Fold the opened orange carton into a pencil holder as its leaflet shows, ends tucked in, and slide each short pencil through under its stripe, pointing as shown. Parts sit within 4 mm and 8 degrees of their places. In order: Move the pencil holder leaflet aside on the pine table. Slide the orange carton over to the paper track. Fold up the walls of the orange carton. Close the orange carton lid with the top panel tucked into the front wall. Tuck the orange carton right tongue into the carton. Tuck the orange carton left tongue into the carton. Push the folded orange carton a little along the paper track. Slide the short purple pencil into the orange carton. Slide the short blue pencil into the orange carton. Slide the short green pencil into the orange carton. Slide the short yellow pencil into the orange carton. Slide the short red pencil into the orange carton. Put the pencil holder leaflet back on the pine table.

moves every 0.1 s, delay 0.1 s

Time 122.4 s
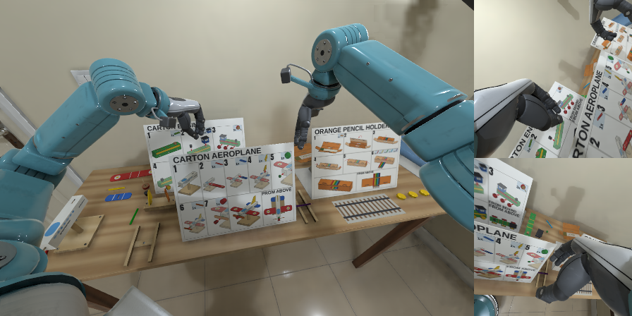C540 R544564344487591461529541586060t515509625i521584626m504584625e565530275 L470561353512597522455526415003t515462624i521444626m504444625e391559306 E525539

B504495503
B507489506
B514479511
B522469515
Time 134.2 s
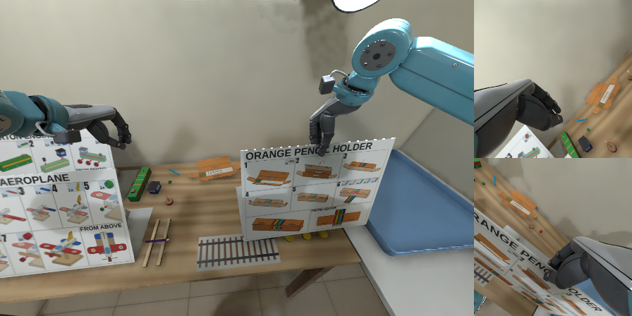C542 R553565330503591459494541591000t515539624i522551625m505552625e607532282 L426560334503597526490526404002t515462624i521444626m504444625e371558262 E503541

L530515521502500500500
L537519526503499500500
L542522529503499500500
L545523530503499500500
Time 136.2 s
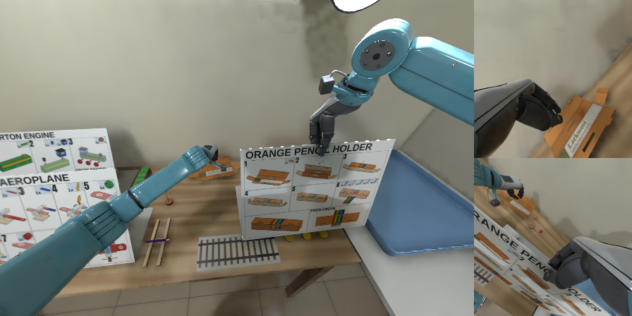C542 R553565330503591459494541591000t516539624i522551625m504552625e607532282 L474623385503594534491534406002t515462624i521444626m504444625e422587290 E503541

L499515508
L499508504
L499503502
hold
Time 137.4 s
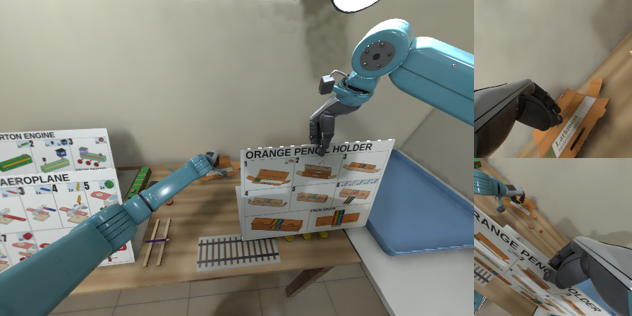C542 R553566330503591459494541591000t516539624i522551625m504552625e607532282 L475633388503594534492534406002t515462624i521444626m504444625e427589290 E503541

L500515500
L500512499
L500507499
L499504500
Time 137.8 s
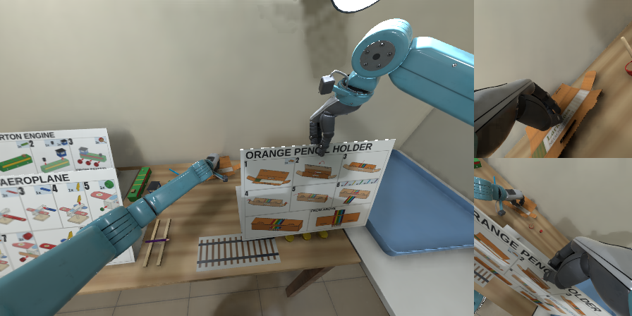C542 R553565330503591459494541591000t516539624i522551625m504552625e606532282 L475639388503594534491534407002t515461624i521444625m504444625e430590289 E503541

hold
R500500501 Lt500502501
hold
hold
Lt500503501
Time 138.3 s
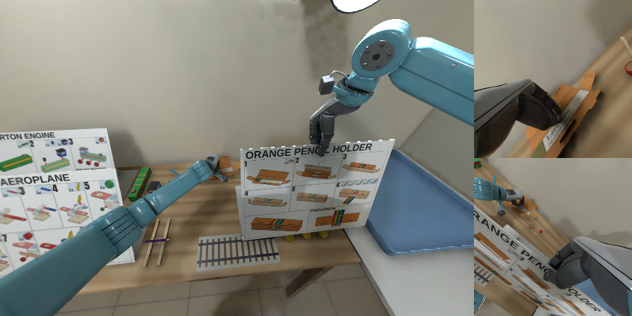C542 R553566330503591459494541591000t516539624i522551625m504552625e607532282 L475639388503594534491534407001t515460624i521444626m504444625e430590289 E503541

L498504495
L496504486
L495503477t500505501e479510487
L495502473e478510485
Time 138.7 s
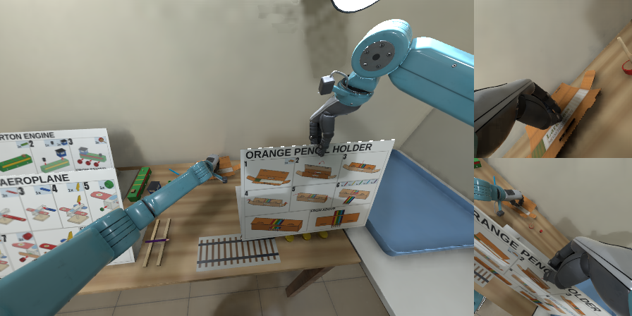C542 R553566330502591459494541591000t516539624i522551625m504552625e606532282 L474639385503594534492534407000t515458624i521444626m504444625e428592287 E503541

L497503469t500507501e480511483
L500503465
L502503462t500507501
L502503461
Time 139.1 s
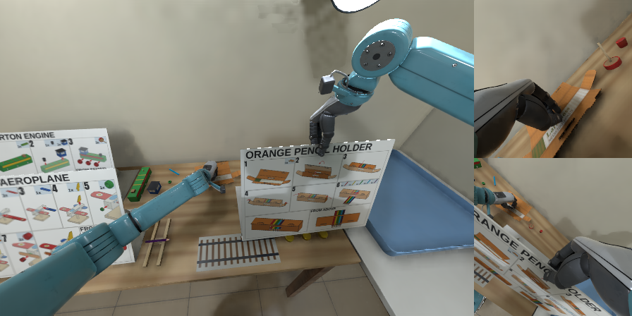C542 R553566330502591459494541591000t516539624i522551625m504552625e606532282 L473639373503594535492535407001t515460624i521444625m504444625e419596281 E503541

L503503460t500506502
L503503459t500506502
L503503460e487508480
L503504460e488507481
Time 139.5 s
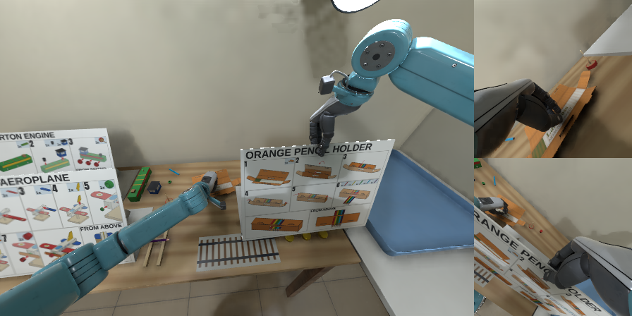C542 R553566330502591459494541591000t516539624i522551625m504552625e606532282 L475639357503594535492535407002t516461624i521444625m504444625e413601271 E503541

L503504460t499507502e489507480
L503503459
L503503461
L503503465t499507502
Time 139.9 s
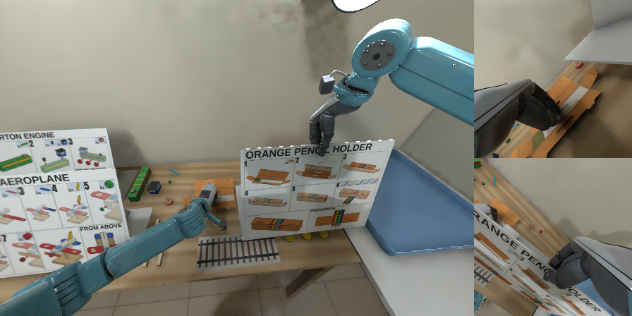C542 R553566330502591459494541591000t516539624i522551625m504552625e606532282 L476639341504594535492535407002t515461624i521444625m504444625e409604263 E503541

L502504469t499507502
L502504473
L502504475
L502504476t499508502e496502489
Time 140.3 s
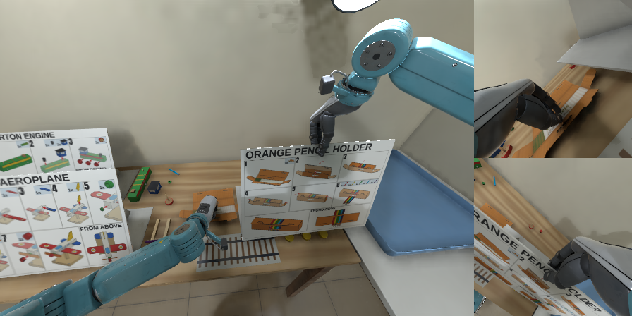C542 R553565330502591459494541591000t516539624i522551625m504552625e606532282 L477638329504594535492535407002t515461624i521444626m504444625e407607256 E503541

L502504475
L502504476
L502504477t500509501
L502504479
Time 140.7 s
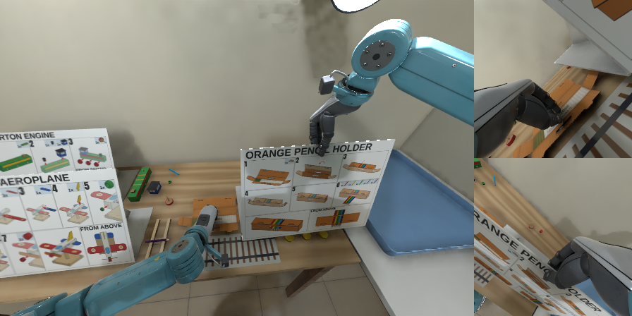C542 R553566330502591459494541591000t516539624i522551625m504552625e607532282 L478639319504594535492535407001t514461625i521444625m504444625e406608251 E503541

L501504483
L501504489
L500503493t501509502
L500503496
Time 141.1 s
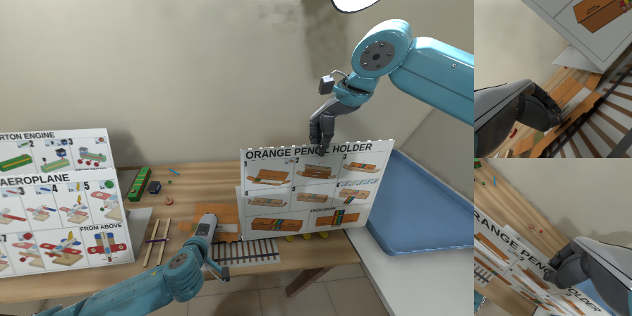C542 R553566330502591459494541591000t516539624i522551625m504552625e607532282 L479639313503594535492535407002t514461624i521444626m504444625e406609248 E503541

Lt501510503
hold
hold
L501504491498500500500
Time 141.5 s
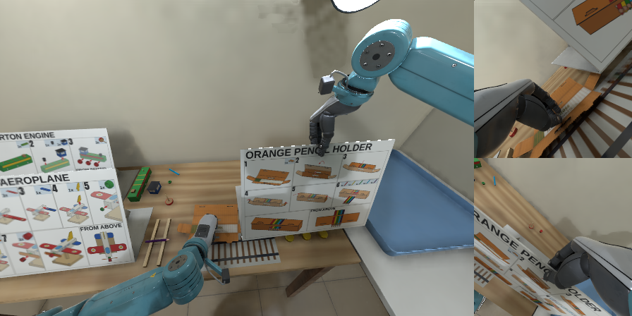C542 R553566330503591459494541591000t516539624i522551625m504552625e607532282 L479639313503594535492535407002t515461624i521444625m504444625e406609247 E503541

L503504483497500500500
L504504478496500501500
L504504477496501501500t501512503e501502493
L503505478496501501500e500501493
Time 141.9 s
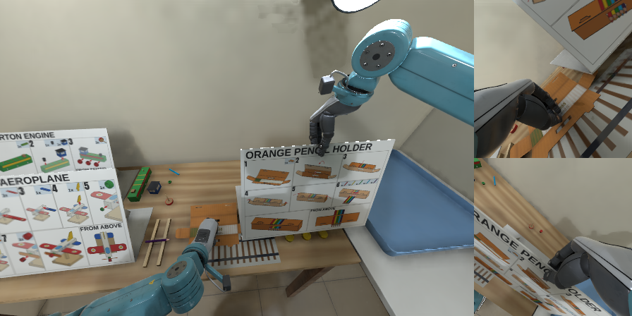C542 R553566330502591459494541591000t516539624i522551625m504552625e607532282 L480639308503595532492532406001t515460624i521444625m504444625e406610245 E503541

L502504478496500501500t501510502e501502491
L503504477496500500500e502503490
L504504479496500500500e502503491
L502504485
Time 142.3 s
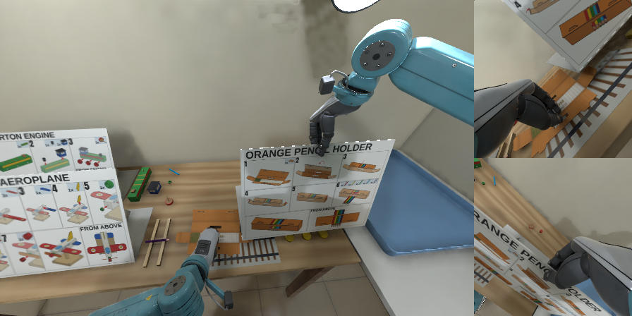C542 R553566330502591459494541591000t516539624i522551625m504552625e607532282 L481639299503596528491528405002t516461624i521444625m504444625e407610242 E503541

hold
hold
Lt499511502
hold
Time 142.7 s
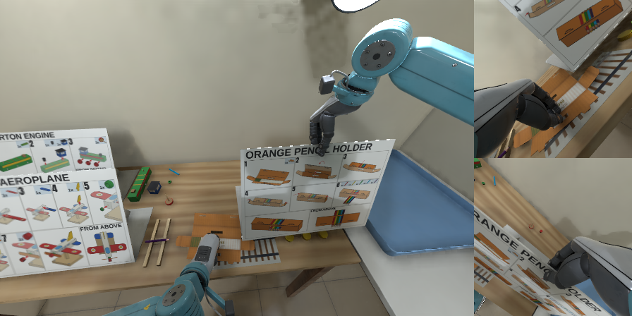C542 R553565330502591459494541591000t516539624i522551625m504552625e607532282 L481639296503596527492527404002t516461624i521444625m504444625e407611240 E503541

hold
L500501500492500502500
L500497503485500503500
L500491506484500503500
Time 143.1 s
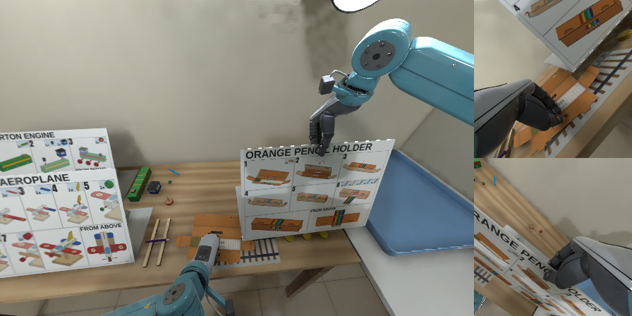C542 R553565330503591459494541591000t516539624i522551625m504552625e607532282 L481639296502597523492523403003t516463624i521444625m504444625e408611241 E503541

L500486510487500502500t499504501
L499486516493501500500t500494499
L496488523499502500500t500491498
L492488531502502500500e494491521
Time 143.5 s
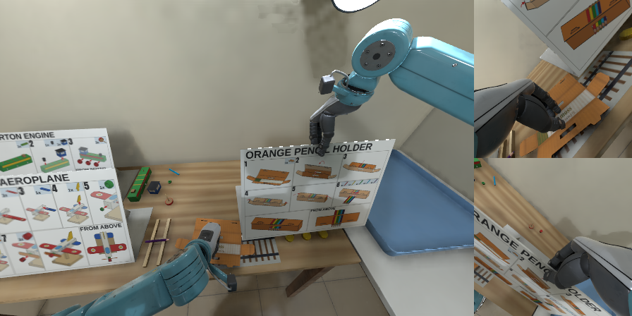C542 R553565330503591459494541591000t516539624i522551625m504552625e606532282 L481634299500600505491505401011t515471626i521444625m504444625e413612249 E503541

L491487536503502500500t500495499
L492491537503502499500
L493495535504501499500
L493498534505500499500
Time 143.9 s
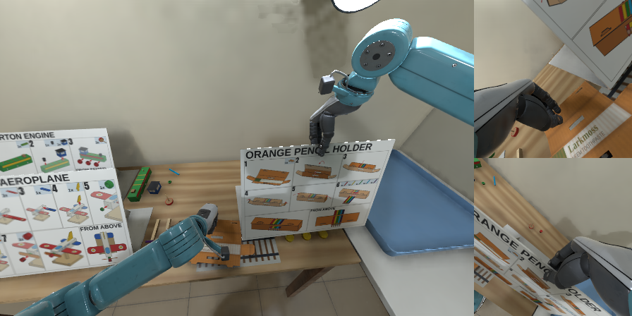C542 R553566330503591459494541591000t516539624i522551625m504552625e606532282 L478630313500600508488508401003t515462625i521444625m504444625e411608257 E503541

L494500532505500500500
L495501529504500500500
L496501523503500499500
L497500515503500499500
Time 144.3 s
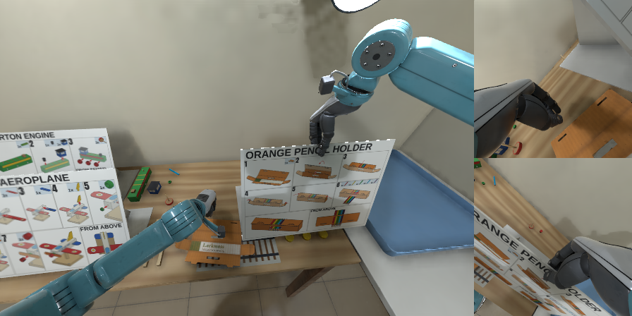C542 R553566330503591459494541591000t516539624i522551625m504552625e607532282 L476630327501599514487514402003t515462625i521444626m504444625e411606261 E503541

L498500507
L499500502
L500500501
hold
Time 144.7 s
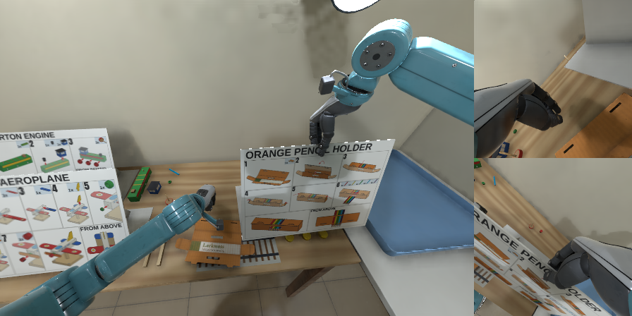C542 R553566330503591459494541591000t516539624i522551625m504552625e607532282 L475630331502599517487517402003t515462625i521444625m504444625e410605262 E503541

hold
hold
L492506497e490497496
L484511494
L481514493
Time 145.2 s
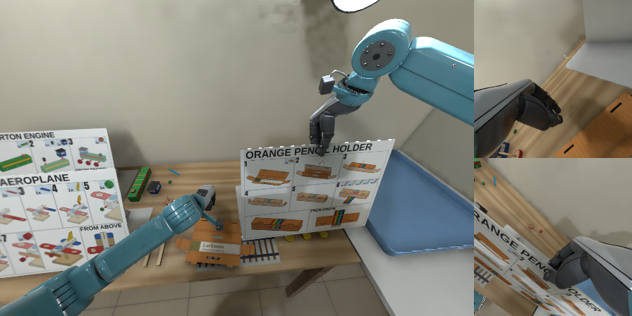C542 R553566330502591459494541591000t516539624i522551625m504552625e606532282 L474630331502599517487517402003t515462625i521444625m504444625e409605262 E503541

L483514494
L489514496
L494513496
L496509493
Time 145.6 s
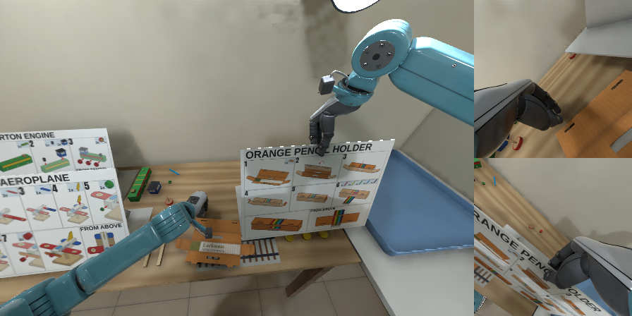C542 R553566330502591459494541591000t516539624i522551625m504552625e607532282 L468636329502599517487517402003t515462625i521444625m504444625e403604257 E503541

L496505489
L496502487
L495500486
L494500486
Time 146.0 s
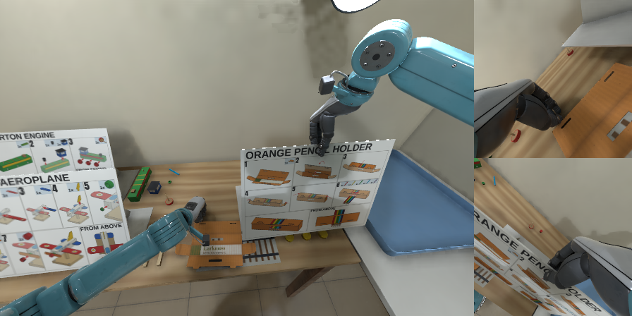C542 R553566330502591459494541591000t516539624i522551625m504552625e607532282 L466639325502599517487517402003t515462625i521444625m504444625e401604253 E503541

L495500486
L495500486
L495499487
L497493494
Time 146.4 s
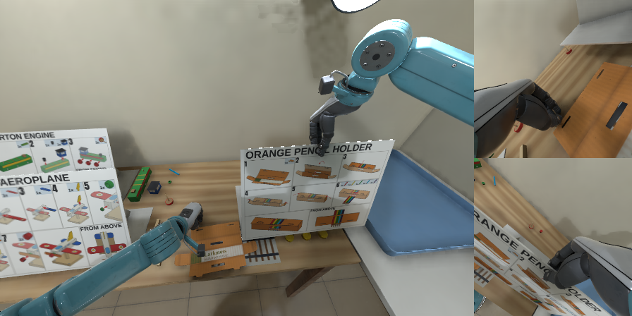C542 R553566330502591459494541591000t516539624i522551625m504552625e607532282 L464639319502599517487517402003t515462625i521444625m504444625e397603248 E503541

L499486501
L501480502e499496511
Rm500491496 L503478499
L504478495
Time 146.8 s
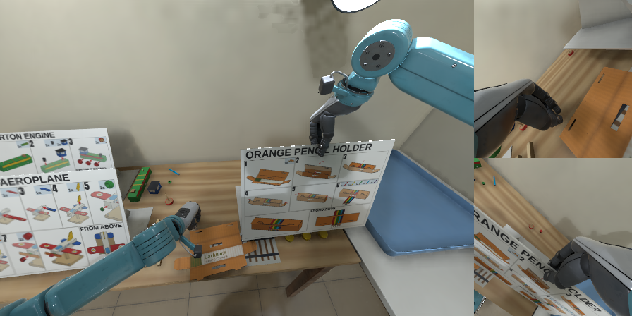C542 R553566330502591459494541591000t516539624i522551625m504552625e606532282 L463634318502599517488517402003t515462625i521444625m504444625e396602249 E503541

L505479495
L504486496
L502493498
hold
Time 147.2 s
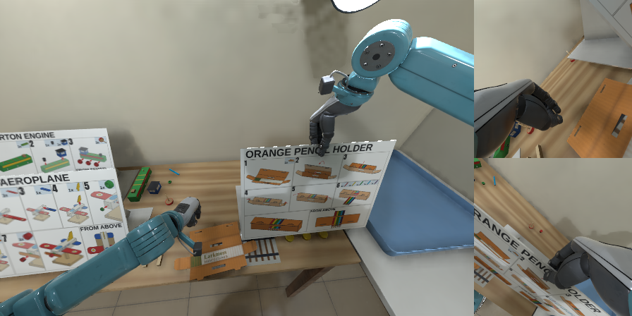C542 R553566330503591459494541591000t516539624i522551625m503552625e606532282 L465626316502599517487517402003t515462625i521444625m504444625e397602252 E503541

L500499500
hold
hold
R506503509
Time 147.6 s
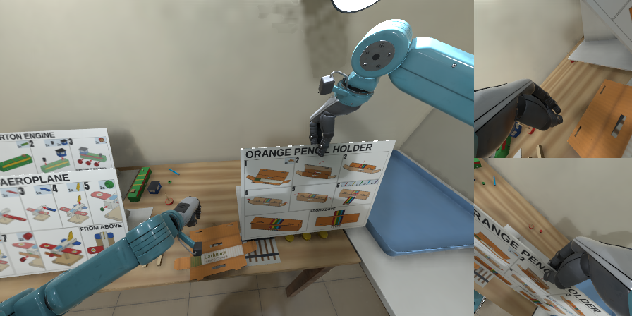C542 R553566330503591459494541591000t516539624i522551625m503552625e607532282 L465625316502599517487517402003t515462625i521444625m504444625e397602252 E503541

R512507518
R515510524 L500500500
R515510526
R510510525
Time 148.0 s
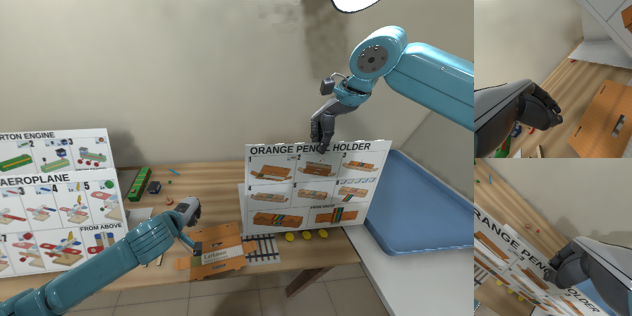C542 R557568336502591459494541591000t516539624i522551625m503552625e606534283 L465625316502599517487517402003t515462625i521444626m504444625e397602252 E503541

R505509523
R500509521t504532484i497478488e488499508
R499509520
R499510515
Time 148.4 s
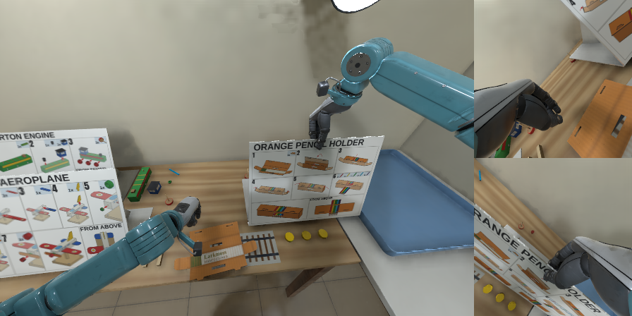C542 R560573346502591459494541591000t516539624i522551625m503552625e601535286 L465625316502599517487517402003t515462625i521444625m504444625e397602252 E503541

R499512509
R499511507
R499509508
R500509509
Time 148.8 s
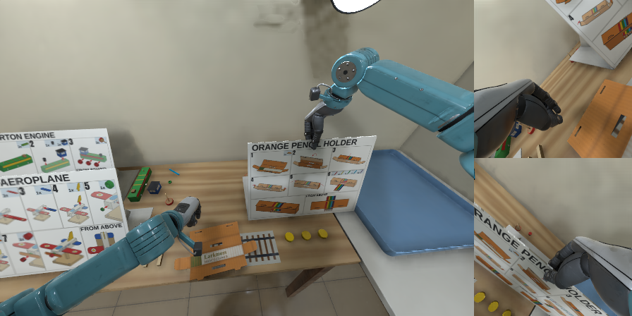C542 R560577352502592460494540591000t515539624i521550625m503552625e598536289 L465625316502599517487517402003t515462625i521444625m504444625e397602252 E503541

R500509510
R500509510
R500509509
R500509508
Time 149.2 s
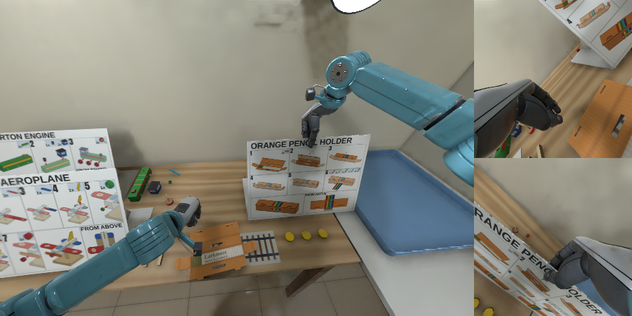C542 R559579356502592460494540591000t515539624i521551625m503552625e594537291 L465625316502599517487517402003t515462625i521444625m504444625e398602252 E503541

R500508507
R501506504
hold
hold
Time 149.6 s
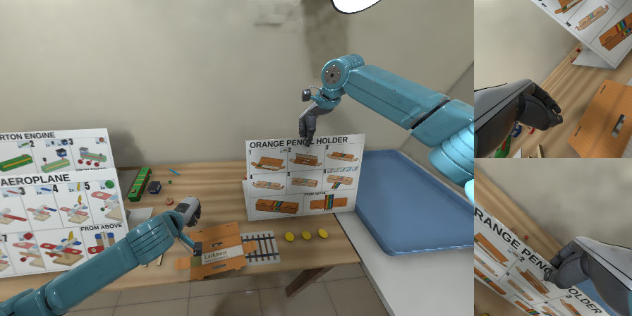C542 R559580360502591460494540591000t515539624i521551625m503552625e591537293 L465625316502599517487517402003t515462625i521444625m504444625e398602252 E503541

hold
R501504498t501517494i499488495m501495498
Rt500499500i500499500m500499500
Ri500501500m500501500
Rt500499500i499502500m500502500
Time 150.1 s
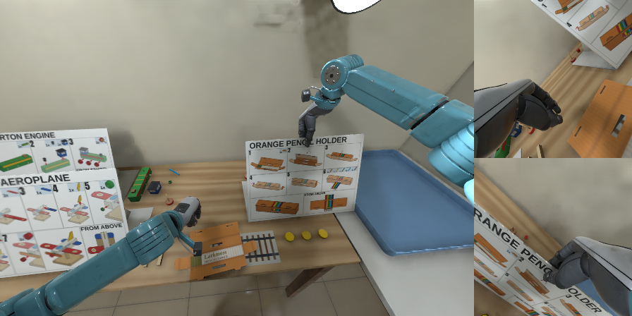C542 R559581360502592460494540591000t516538624i522552625m503552626e591538293 L465625316502599517487517402003t515462625i521444626m504444625e398602252 E503541

Rt500499499i500502499m500502499
Rt500498499i500502499m500503499
Rt500492500i500510500m500510500
Rt500487501i499518500m500515500
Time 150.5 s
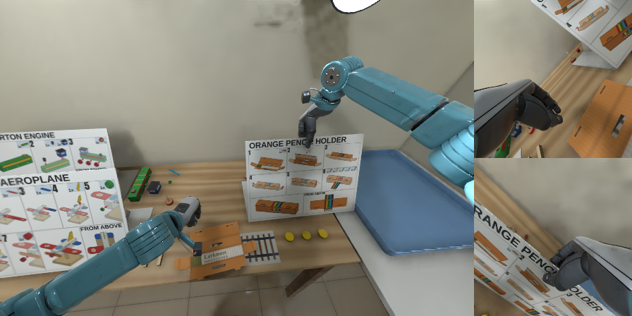C542 R559581359503591459494541591004t516536623i522555625m503556625e591538293 L465625316502599517487517402003t515462625i521444625m504444625e397602252 E503541

Rt500483501i499522499m501518500
Rt500483500i499526497m501514499
Rt500489500i500512500m501511500
Ri500503501
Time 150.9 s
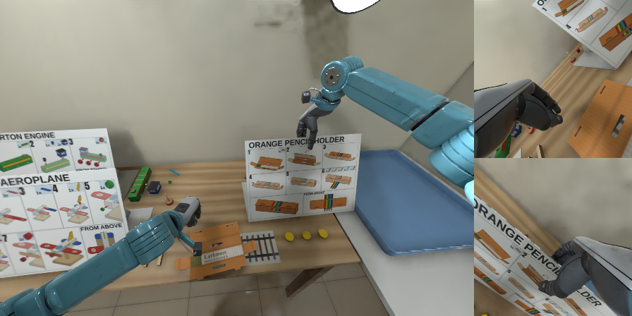C542 R559581359503591459494541591045t515518624i521582624m504575625e591538293 L465625316502599517487517402003t515462625i521444625m504444625e397602252 E503541

Ri500496502
Ri500496501
hold
hold
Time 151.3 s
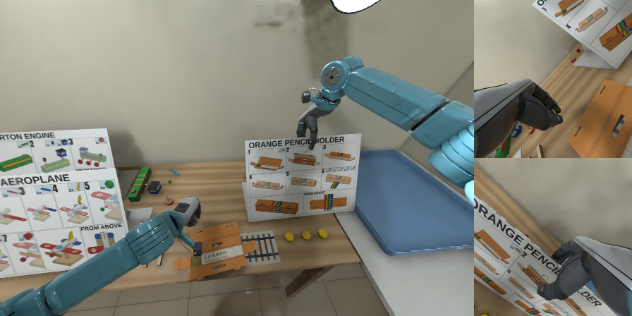C542 R559581359503591459494541591050t515514624i521579625m504580625e591538293 L465625316502599517487517402003t515462625i521444626m504444625e397602252 E503541

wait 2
R497496502
R491489506
R484484508
R478483508
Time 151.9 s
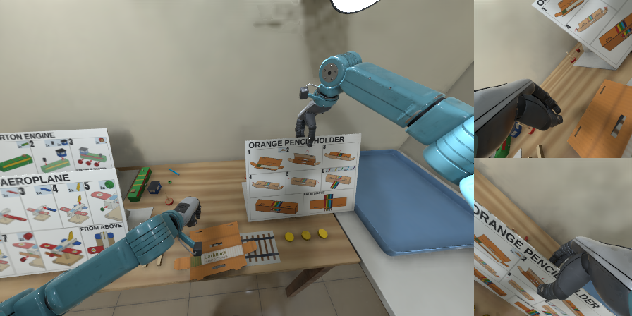C542 R557578361502591459494541591050t515514624i521579625m504580625e589537294 L465625316502599517487517402003t515462625i521444625m504444625e397602252 E503541

R469485506502499500500
R458487504503499500500
R448488502504499500500
R440488501504499500500e464489505
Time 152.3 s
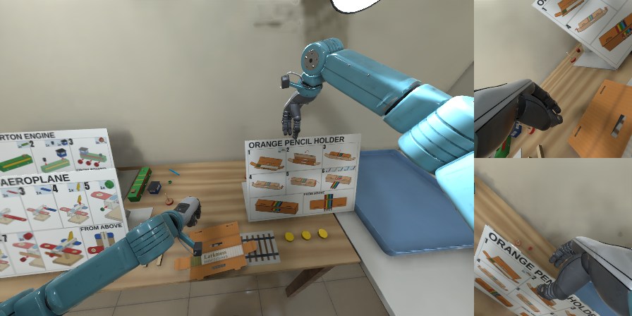C542 R542572364503592462493538592050t515514624i521579625m504580625e578533297 L465625316501599517487517402003t515462625i521444625m504444625e397602252 E503541

R438489496506499500500
R438489487509500501500
R441492478511500501500
R445495471512500502500
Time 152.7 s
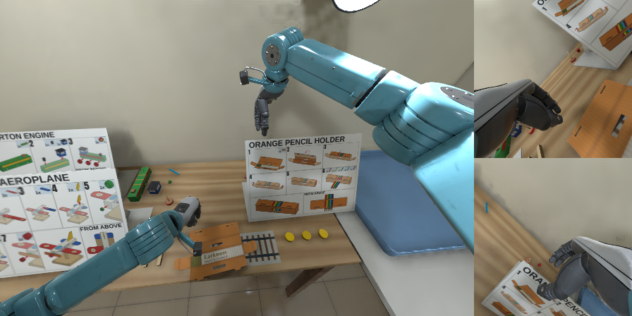C542 R517568361503596471492529595050t515514624i521579625m504580625e566529299 L465625316502599517487517402003t515462625i521444625m504444625e398602252 E503541

R449499467512500502500
R455502465511500501500e493497500
R463504468509500501500e491496500
R472504474507500501500e492498500
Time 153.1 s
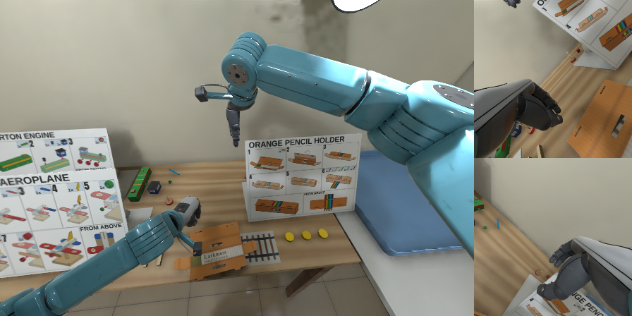C542 R496568348502599488492512599050t515514624i521579625m504580625e564529299 L465625316502599517487517402003t515462625i521444625m504444625e397602253 E503541

R482504482504500501500e494499500
hold
hold
hold
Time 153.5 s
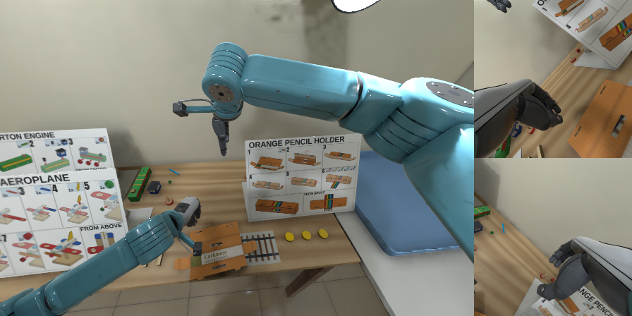C542 R490569342501600493492507599050t515514624i521579625m504580625e561528299 L465625316502599517487517402003t515462625i521444625m504444625e398602253 E503541

hold
R500500500 B499500501
B490500511
B475499528
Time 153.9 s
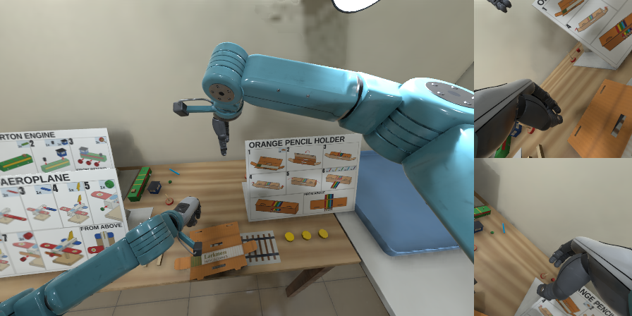C542 R490569342501600493492507599050t515514624i521579625m504580625e561528299 L465625316502599516487517402003t515462625i521444625m504444625e398602253 E503541

B461497544
B452496553
B452496553
B461497544
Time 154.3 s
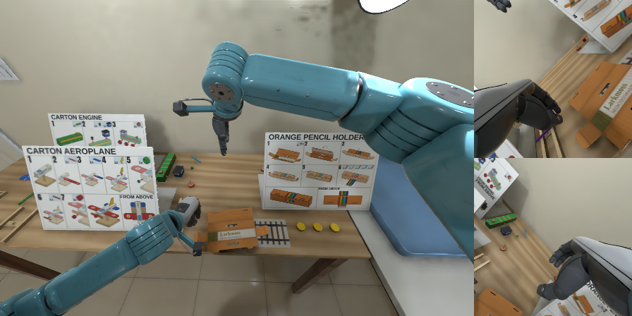C542 R490569342501600493492507599050t515514624i521579625m504580625e563528300 L465625316502599517487517402003t515462625i521444625m504444625e399602258 E503541

B476499527
hold
hold
hold
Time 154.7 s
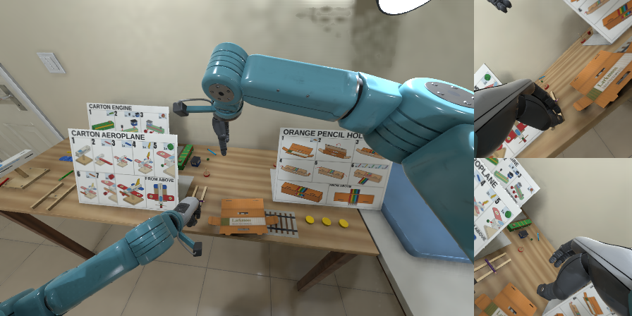C542 R490569342501600493492507599050t515514624i521579625m504580625e561528299 L465625316502599517487517402003t515462625i521444625m504444625e397602252 E503541

hold
hold
hold
hold
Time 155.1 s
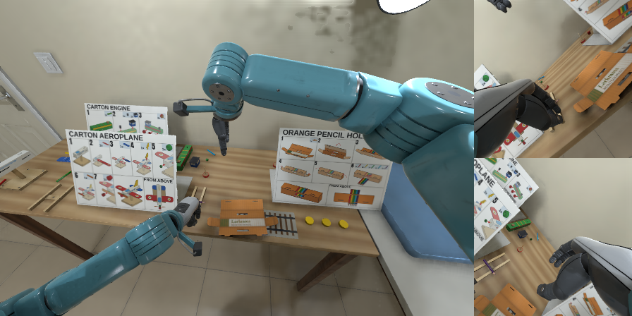C542 R490569342501600493492507599050t515514624i521579625m504580625e561528299 L465625316502599517487517402003t515462625i521444625m504444625e398602253 E503541

hold
R499502500500499500500
R499507500500498500500e500510502
R498513500501497500500e501519503
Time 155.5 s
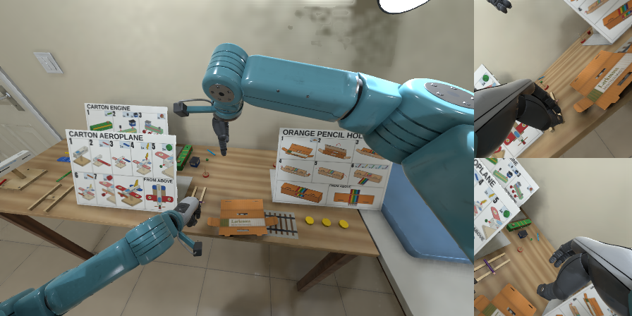C542 R490569342501600493491507599050t515514624i521579625m504580625e561528299 L465625316502599517487517402003t515462625i521444625m504444625e397602253 E503541

R497518500501496501500e502525503
R497522499502495501500e504531502
R497526499502495502500e504539501
R498529499503495502500e504545499
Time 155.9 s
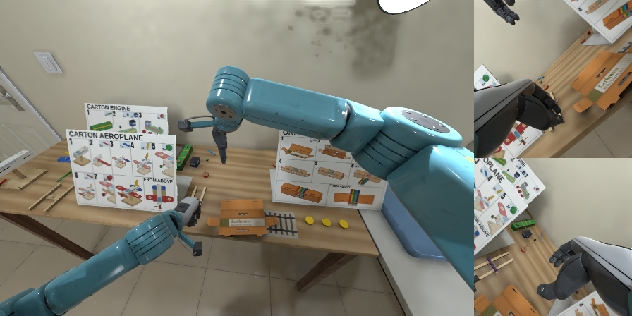C542 R489577342500600495485505599050t515514624i521579625m504580625e562538300 L465625316502599517487517402003t515462625i521444625m504444625e397602253 E503541

R500531499503495503500e504550496
R502532499504497503500e504552492
R505532498504499503500e504555487
R509532498504501503500e504556482
